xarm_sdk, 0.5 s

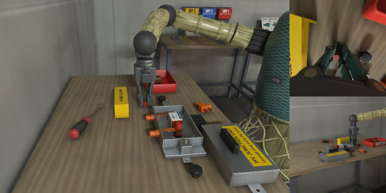R 780 -159 21, 0 1 -100, -95 32 0, 18. Base. Camera 1116 522 409, -40 -80 -44, -90 44 2
arm.set_servo_cartesian([780.2, -159.0, 21.3, 179.8, 0.4, -108.9])
arm.set_gripper_position(136)
base.move(0.0, 0.0, 0.0)

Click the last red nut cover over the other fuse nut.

arm.set_servo_cartesian([777.9, -146.3, 60.4, 179.8, 0.3, -108.9])
arm.set_gripper_position(68)
